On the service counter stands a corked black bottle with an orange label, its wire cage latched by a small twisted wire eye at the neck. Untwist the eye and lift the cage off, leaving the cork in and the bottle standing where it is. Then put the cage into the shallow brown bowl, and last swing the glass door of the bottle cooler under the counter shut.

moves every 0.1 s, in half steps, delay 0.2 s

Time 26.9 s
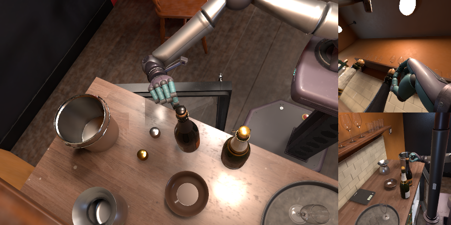C566 R483659321534517408506401485000t517539605i519551607m507545562r490543556l478542551e533643407

Rt501504498i501495497
Rt500499500i500501500
Rt500496500i500503500
Rt500494501i499505500
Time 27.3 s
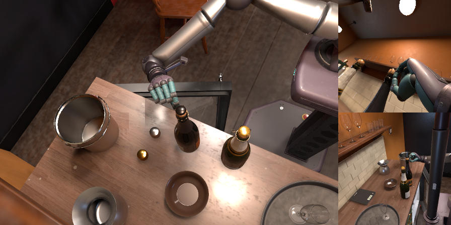C566 R483659321534517407506401484000t517539605i519552608m507545562r490543556l478542551e533643407

Rt500490502i498510500m500499505r500498504l500498504
Rt500495501m500498507r500499503l500499503
Rt500499500i499505500m499499508r500498507l501498506
R503498501501500497500i500501500m499500506r500500504
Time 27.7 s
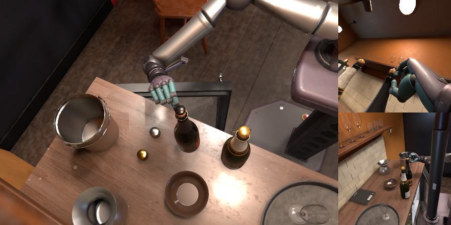C566 R483659320534517408506401484007t517531607i518561608m507544566r490542559l478540553e533643407

R503498503508500479500t500501500m500500505r500500504l500500503
R503500507517500455500m500500502r500500502l500500502
R501502511530500422500m500500502r500500502l500500502
R499504512542500395500
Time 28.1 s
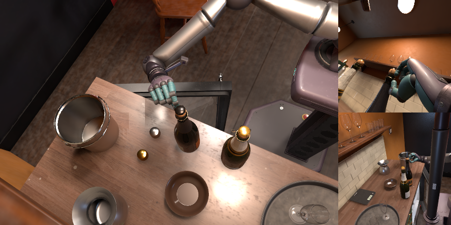C566 R483659320536517408498402481006t517532606i518562608m506543573r490541563l478540557e533642408

R501504511548500376500r500500502e539408528
R501504511553500367500r500499501
R502504510554500365500r500499501
R504506509553500363500
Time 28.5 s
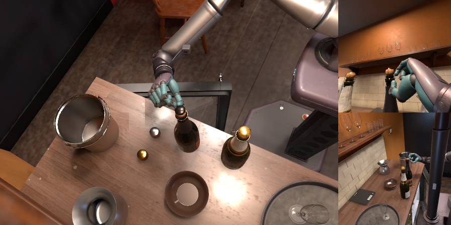C566 R483660322544514411452420463006t517532607i518562608m506543574r490541565l479539559e537635412

R505504506553502363500
R507504506553502363500
R508500503553502363500
R508500503555502362500
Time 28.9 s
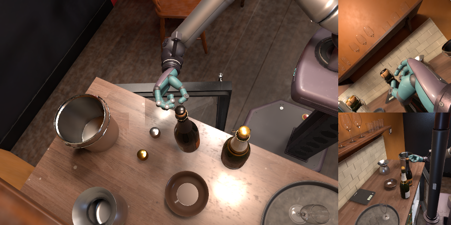C566 R483660323552501414415493448006t517532607i518562608m506543574r490540566l479539559e545612409

R509498500556500364500
R508496498556500364500
R509496496555500362500
R510494493554502365500
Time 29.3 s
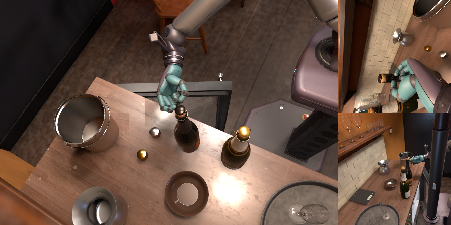C566 R484660323548488413436564457006t517532607i518562608m506543574r490540566l479539559e549599397

R512496492548502381500
R511496490539500405500
R508496494526500437500
hold
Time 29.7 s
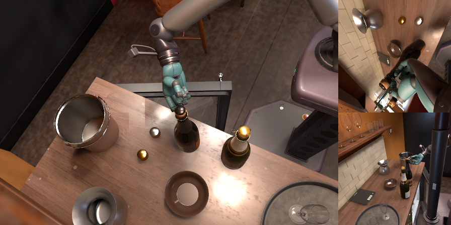C566 R485659322537483409491597478006t517532607i518562608m506543574r490540566l479539559e547597386

hold
hold
hold
hold
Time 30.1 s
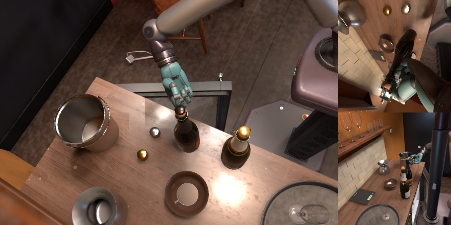C566 R485659321534483408506599484006t517532607i518562608m506543574r490540566l479539559e546598384

Rt500505500i500495500
hold
Ri500495500
Ri501495500
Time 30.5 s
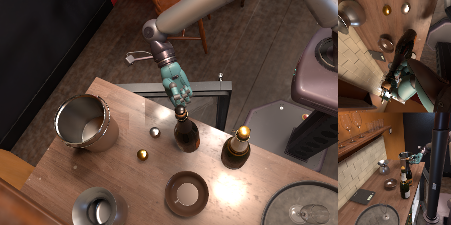C566 R485659321535483408506598484001t517535607i518559608m506543574r490540566l479539559e546598384

Ri501495500
Rt500496500i501495500
Rt500499499i500498499
Rt501508495i501492495m500500498r500500498l500500499
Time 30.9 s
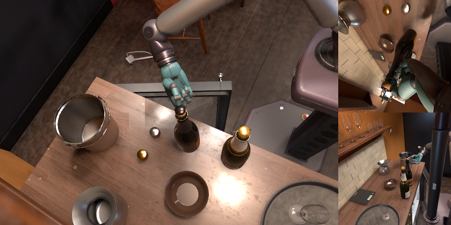C566 R485659321535483408506598484000t517536607i519554608m506543574r490540566l479539559e546598384

R503500501499500503500t502516491i503487490m500500497r500500497l500500497
R503500501495500513500t500499501i500499501m500500501r500500501l500500501
R503500501489500529500t501504499i501494497m500500501r500500501l501500500
R502500499480500551500t502512494i503488492m500500498r500501498l501500499e514488516
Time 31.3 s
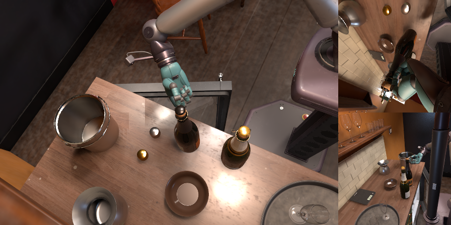C566 R485659321535483408505598483000t517538604i519551607m506543572r490540564l478539557e546598384

R502500499473500570500t503519488i504484487m500500497r500500497
R502500499468500583500t503518489m500500497r500500497l501500497
R500500500464500589500t504519489i504482486m500500497r500500497
R501498497465500591500m500500497l500500498
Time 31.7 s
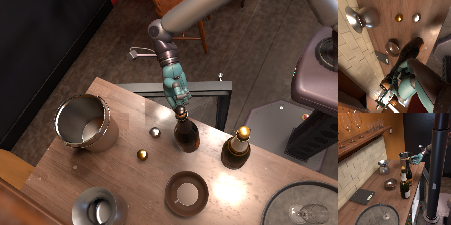C566 R485660321539483410480594474000t517539605i519551607m506543570r490541563l479540557e548596386

R501498497463500592500m500500497r500500497l500500498
R501498497464500594500t504518488m500500497r500500497l500500498
R500496500464500594500
R500496500464502594500i505481484m500500497r500501498l500501498
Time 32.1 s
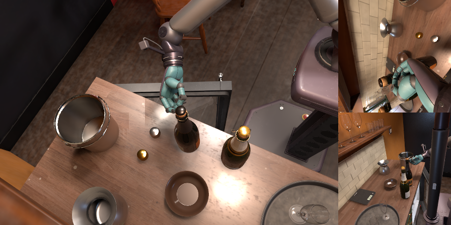C566 R485660321547488413436564457000t517540606i519551608m506543567r491540559l479540554e549598396

R500496500464502594500e481556555
R502496499464502594500
R500496500464500594500m500501499r499501499l500501499
R500494500463500592500
